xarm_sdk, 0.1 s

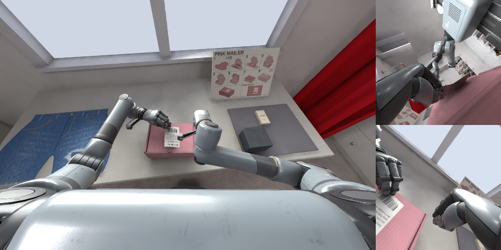R 439 -44 155, 21 0 -98, 98 1 21, 0, tips 17 41 123, 24 52 125, 6 50 124, -13 51 121. L 453 109 104, -28 -77 -57, 18 54 -82, 0, tips 17 -41 123, 24 -56 124, 6 -52 125, -14 -43 56. Base. Camera 119 1 668, 52 0 -85, 0 -100 0
right.set_servo_cartesian([439.3, -44.2, 154.6, 167.8, 0.3, 90.8])
right.set_gripper_position(0)
right.move_thumb(16.5, 40.9, 123.3)
right.move_index(23.9, 52.1, 124.6)
right.move_middle(5.6, 50.3, 124.4)
right.move_ring(-13.0, 51.5, 121.2)
left.set_servo_cartesian([452.8, 108.7, 104.5, -124.9, -0.5, 160.5])
left.set_gripper_position(0)
left.move_thumb(17.3, -41.0, 123.5)
left.move_index(24.3, -55.7, 124.3)
left.move_middle(5.6, -51.8, 124.5)
left.move_ring(-13.6, -43.0, 56.2)
base.move(0.0, 0.0, 0.0)

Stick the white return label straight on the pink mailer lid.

right.set_servo_cartesian([413.3, 5.9, 150.4, 167.9, 0.2, 90.9])
right.set_gripper_position(3)
right.move_thumb(17.3, 43.4, 122.7)
right.move_index(23.9, 50.5, 124.3)
right.move_middle(5.6, 49.5, 124.0)
right.move_ring(-12.5, 51.4, 121.2)
left.set_servo_cartesian([453.5, 108.1, 102.9, -124.9, -0.5, 160.5])
left.move_thumb(18.7, -48.0, 121.3)
left.move_index(24.3, -51.6, 122.9)
left.move_middle(5.6, -46.8, 122.4)
left.move_ring(-13.5, -43.0, 56.1)
base.move(0.1, 0.0, 0.0)
